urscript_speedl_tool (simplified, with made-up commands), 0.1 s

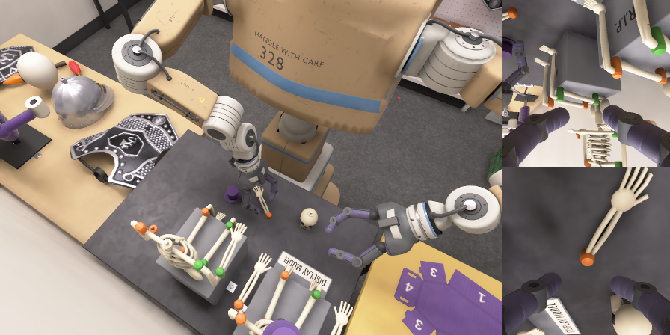R 35 766 339, 28 91 -30, 72 0 69, 41, tips 0 -29 146, 0 28 146. L 162 580 175, -77 64 -1, 1 0 -100, 28, tips 0 22 146, 0 -22 146. Base. Camera 832, 0 86 51, 100 0 0

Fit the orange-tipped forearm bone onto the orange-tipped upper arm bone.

right: speedl(in_tool([-0.001, 0.006, 0.015, 0.02, 0.01, 0.09]), a=5)
right: rq_move(181)
right: set_thumb([0.000, 0.041, 0.000])
right: set_index([0.000, -0.041, 0.001])
left: speedl(in_tool([0.000, 0.000, 0.000, 0.00, 0.00, 0.00]), a=5)
left: rq_move(199)
left: set_thumb([0.000, 0.000, 0.000])
left: set_index([0.000, 0.000, 0.000])
set_base([0.000, 0.000, 0.00])
